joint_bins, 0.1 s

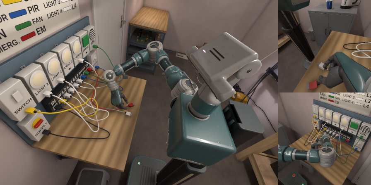R joints 100 61 -121 105 -52 80 129, 338 -222 63, -54 -26 -80, -13 96 -23, 15, tips 15 25 124, 15 68 126, 6 44 74, -10 41 65, -22 39 59. Torso joints 695. Base. Camera 253 312 738, 3 -71 -71, -97 -19 15

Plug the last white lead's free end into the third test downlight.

127 124 127 125 131 124 143 42 128 128 128 128 128 128 128 128 128 128 128 128 128 128 128 128 128 128 128
